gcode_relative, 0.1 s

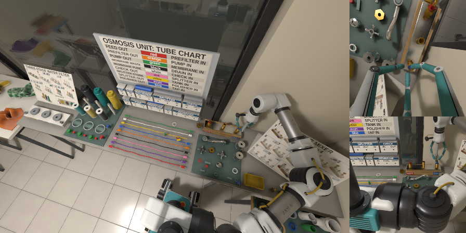R 640 -235 129, 2 -1 -100, 99 -12 2, 22, tips 0 -17 200, 15 8 199, -15 8 199. Base. Camera 102 16 971, 47 19 -86, 36 -93 -1

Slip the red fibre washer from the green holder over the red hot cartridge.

G91 G1 X-4.6 Y2.7 Z0.3 A0.0 B0.0 C-3.2 S21.3
